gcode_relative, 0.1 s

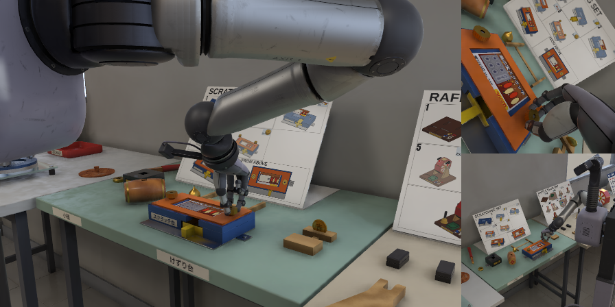R 402 -140 56, 0 0 -100, 99 -13 0, 13, tips 10 25 103, 20 51 105, 0 51 105, -9 36 47. Base. Camera -291 -397 315, 92 34 -20, 34 -94 -2

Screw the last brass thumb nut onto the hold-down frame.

G91 G1 X-0.3 Y0.1 Z0.4 A-0.2 B0.1 C-0.7 S0.0
